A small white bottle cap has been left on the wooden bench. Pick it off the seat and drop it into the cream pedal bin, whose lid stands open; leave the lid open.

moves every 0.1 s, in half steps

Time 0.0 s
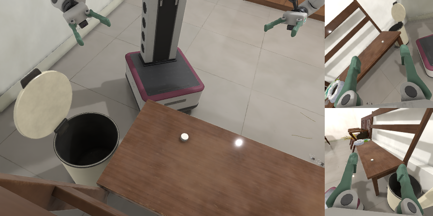C552 R455607410568510427428532438100e440557485 L631607445426520436444534576100e632555504

R500500500500500500460
R509506492505498503500
R522518478510496510500
R540530462515494516500
R558536451520490521500
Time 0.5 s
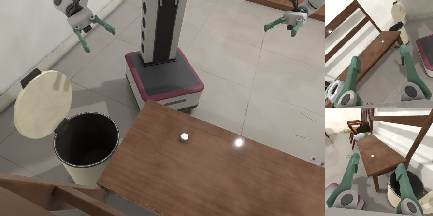C552 R462612404569522431428532438090e440558483 L631607445426520436444534576100e632555504

R568536447523490524500
R573532444521490527500
R577528444517492525500
R577522442512496524500
R579514441508498521500
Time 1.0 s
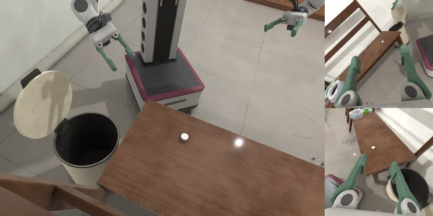C552 R481619389566546440426525438060e445564474 L631607445426520436444534576100e632555504

R581510443505498519500
R584508445505500517500
R584504447502500514500
R584502449500500512500
R587502450500502512500
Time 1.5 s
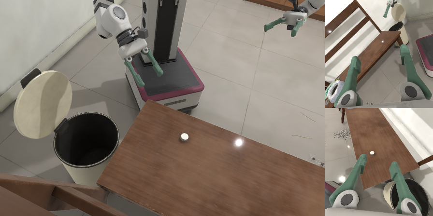C552 R507621372557557441422514439060e456571460 L631607445426520436444534576100e632555504

R587502452500502512500
R589502452500502512500
R589498454500502512500
R587494454500502514500
R577492462500504512500
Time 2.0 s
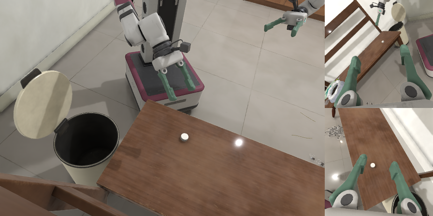C552 R531620359548563439419504441060e473574445 L631607445426520436444534576100e632555504

R560490471500504510500
R536492484499502506500
R511496494
hold
hold
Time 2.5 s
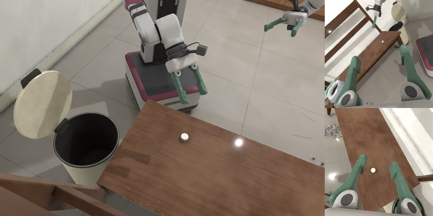C552 R538619356544564437418500442060e480574440 L631607445426520436444534576100e632555504

R500500500
R500504500 L500504500
R500512500e500514500 L500512500e500514500
R500526500e500528500 L500526500e501528504
R500538500e500538500 L500538500e500538502
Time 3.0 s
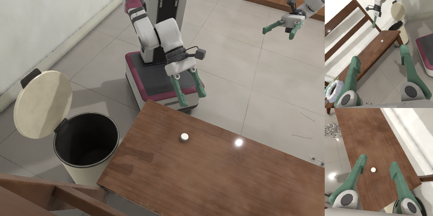C552 R538623356544564438418500442060e480577440 L631612445426520436444534576100e632558504

R500546500e500540500 L500546500e501542492
R500552500e502540500 L500552500e501542482
R500546500e502540500 L500546500e500540488
R500540500e500540500 L500540500e500540498
R500538500e500540500 L500538500e500540502
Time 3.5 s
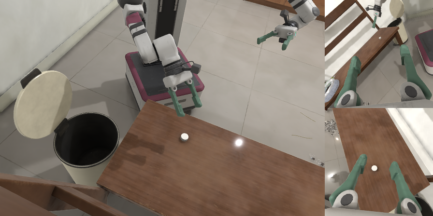C552 R538636356545564438418500442060e481588440 L631625445426520436444534576100e632570501

R500538500e500540500 L500538500e500540502
R500536500e498540500 L500536500e501538504
R500536500e498540500 L500536500e501538504
R498540500e500540500 L500540500e500540498
R498540500e500540500 L500540500e500540500
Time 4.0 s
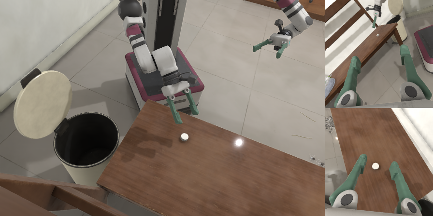C552 R538647356544564438418500442060e481599440 L631636445426520436444534576100e632581501

R500540500e500540500 L500540500e500540500
R500538500e500540500 L500538500e500540502
R500536500e500540500 L500536500e501538504
R500530500e498540502 L500530500e500538512
R500520500e498532502 L500520500e501528518
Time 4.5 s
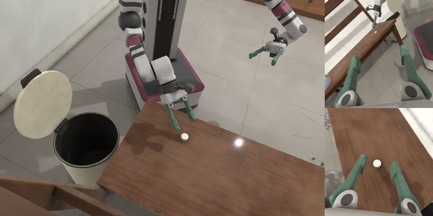C552 R538657356544564438418500442060e481610440 L631645445426520436444534576100e632592503

Le500514510
hold
L500500500
hold
hold
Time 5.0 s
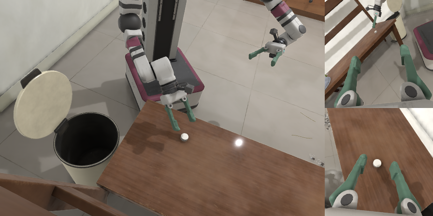C552 R538657356544564438418500442060e480612440 L631646445426520436444534576100e632594504

R508524488
R514548477
R516550477500498500500
R511542484
R506530491
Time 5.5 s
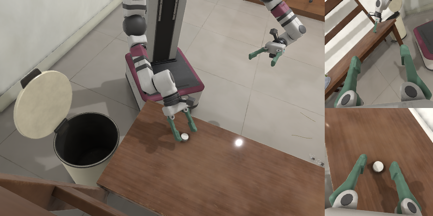C552 R541667351545564438419500441060e486610432 L631646445426520436444534576100e632594504

R503520493
hold
R500502500
hold
R500500500500502500463
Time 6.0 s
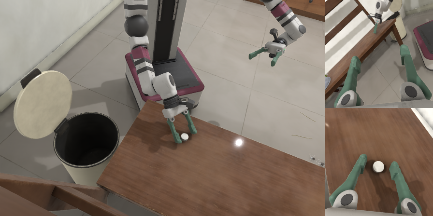C552 R541670350545564438419500442060e488609431 L631646445426520436444534576100e632594504

hold
R500500500
hold
hold
hold
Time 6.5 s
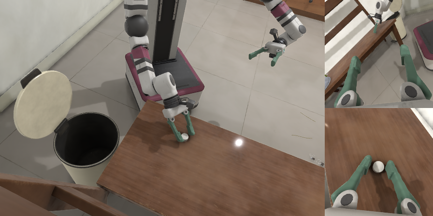C552 R541670350545564438418500442033e488609431 L631646445426520436444534576100e632594504

hold
hold
hold
R500500500500500500495
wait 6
R500480500500498500500
R498458498
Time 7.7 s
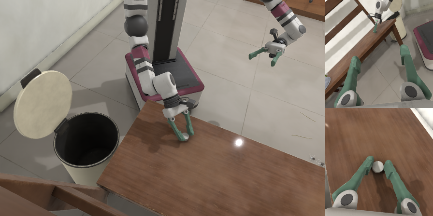C552 R541669351545564438419500442028e487610431 L631646445426520436444534576100e632594504

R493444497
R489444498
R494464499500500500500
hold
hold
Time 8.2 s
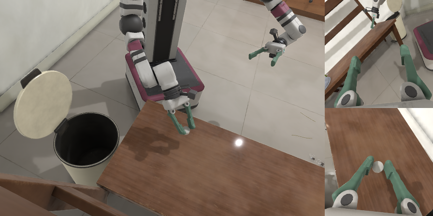C552 R540658350545564438419500442028e482611434 L631646445426520436444534576100e632594504

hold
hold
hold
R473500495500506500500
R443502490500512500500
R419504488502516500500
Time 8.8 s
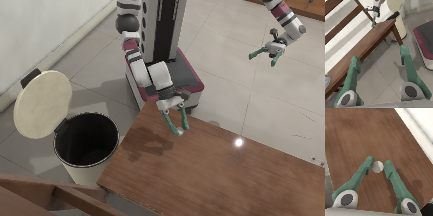C552 R532658349541564436416500447025e479611434 L631646445426520436444534576100e632594504

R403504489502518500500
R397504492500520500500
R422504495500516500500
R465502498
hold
